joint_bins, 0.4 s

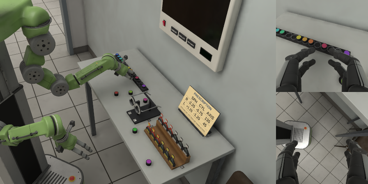R joints -15 -39 71 86 142 142 139, 384 -41 105, 4 31 -95, 99 12 8, 126, tips 18 -74 147, 18 74 147, -18 74 147, -18 -74 147. L joints 54 -26 54 81 9 -79 130, 331 637 85, 22 66 -72, 95 -31 -1, 36, tips 18 26 147, 18 -26 147, -18 -26 146, -18 26 147. Torso joints 698. Base. Camera 945 -613 1100, -31 70 -64, 91 42 3

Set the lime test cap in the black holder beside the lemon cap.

128 128 128 128 128 128 128 255 128 128 128 128 128 128 128 128 128 128 128 128 100 110 126 144 133 135 115 73 128 128 128 128 128 128 128 128 128 128 128 128 128 128 128 128
